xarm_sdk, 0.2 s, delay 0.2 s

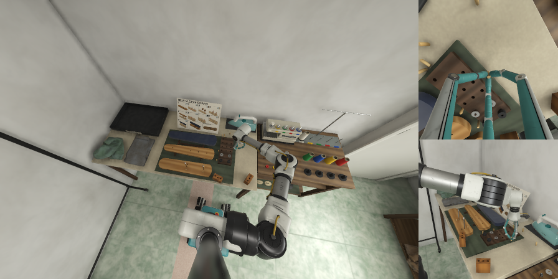R 645 -107 854, 0 0 -100, -92 -38 0, 4, tips 0 -8 199, 8 5 199, -8 5 199. Base. Camera 44 9 1992, 48 12 -87, 23 -97 0
arm.set_servo_cartesian([645.3, -106.8, 854.4, -179.9, 0.0, -67.6])
arm.set_gripper_position(21)
arm.move_thumb(0.0, -7.7, 198.7)
arm.move_index(7.5, 4.8, 199.2)
arm.move_middle(-7.8, 4.8, 199.1)
base.move(0.0, 0.0, 0.0)

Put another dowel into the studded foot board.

arm.set_servo_cartesian([603.7, -39.5, 925.2, -180.3, 0.2, -67.1])
arm.set_gripper_position(18)
arm.move_thumb(0.0, 5.3, 193.7)
arm.move_index(-8.7, -4.9, 191.8)
arm.move_middle(8.5, -4.9, 191.8)
base.move(0.0, 0.1, 0.0)
